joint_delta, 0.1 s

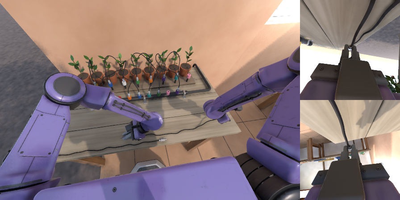R joints 138 31 -11 128 -96 -69 10, 339 -505 65, 2 -73 -68, 100 0 3, 12. L joints 103 -4 53 105 -34 -118 53, 317 94 59, -3 73 -68, -100 -6 -1, 12. Torso joints 773. Base. Camera 122 -11 658, 57 -9 -82, -15 -99 0

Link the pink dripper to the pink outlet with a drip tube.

R671515485499636541348488 L556543573501520501488488 B500500500
